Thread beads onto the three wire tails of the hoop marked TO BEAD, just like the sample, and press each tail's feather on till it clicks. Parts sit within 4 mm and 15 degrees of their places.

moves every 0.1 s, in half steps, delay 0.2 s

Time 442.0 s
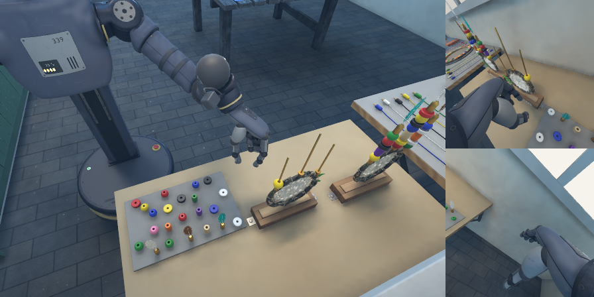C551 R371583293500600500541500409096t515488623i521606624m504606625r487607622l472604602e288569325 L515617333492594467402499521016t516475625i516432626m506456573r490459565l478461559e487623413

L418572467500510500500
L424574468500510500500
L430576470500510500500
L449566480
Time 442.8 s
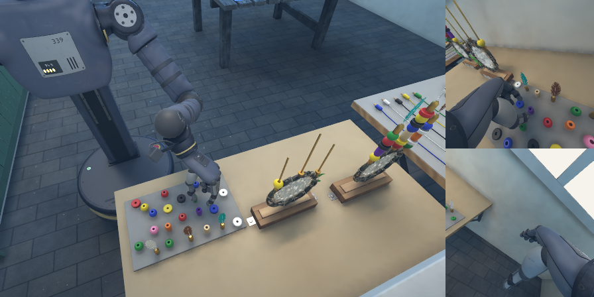C551 R371583292500600500541500409096t515488623i521606624m504606625r487607622l472604602e288569325 L488644322489594467405500532016t516475625i516432626m507456574r490460566l478461560e473640415

hold
L500500500
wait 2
L495512490
L492526479
L493536483e494504500
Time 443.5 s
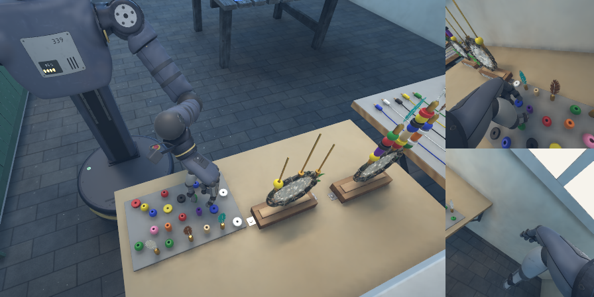C551 R371583292500600500541500409096t515488623i521606624m504606625r487607622l472604602e288569325 L487645322489594467405500532016t516475625i516432626m507456574r490460566l478461560e472640416

L498536494
L500528500
L500516500t500495500i500506500
L500508500t500494500i500507500
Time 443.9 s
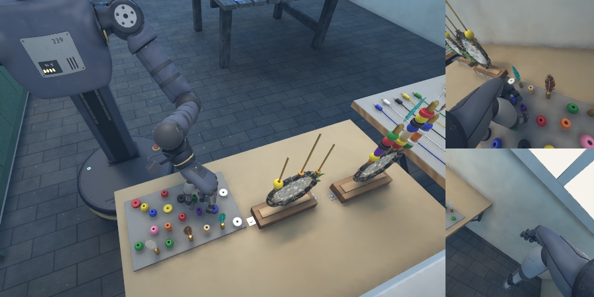C551 R371583292500600500541500409096t515488623i521606624m504606625r487607622l472604602e288569325 L486652319489594467405500532016t516475625i516432626m507456574r490460566l478461560e471642416

L500504500t499494500i500508500
L500502500t499495500i500508500
Lt499499499i500505499
Lt501495498i501507497m500501499r500500499l501500499
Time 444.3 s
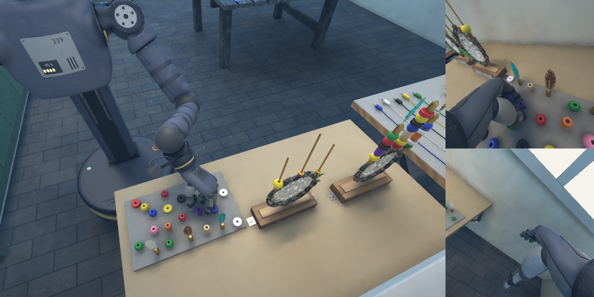C551 R371583292500600500541500409096t515488623i521606624m504606625r487607622l472604602e288569325 L486654319489594467405500532009t516470625i516437626m507456574r490460566l478461560e470642417

L500498500t502490497i502510496m500500497r500500497l501500497
L500488500t501489497i501508497
L502474500m500500497r500500497l501500497
L510450503m500500497r500500497
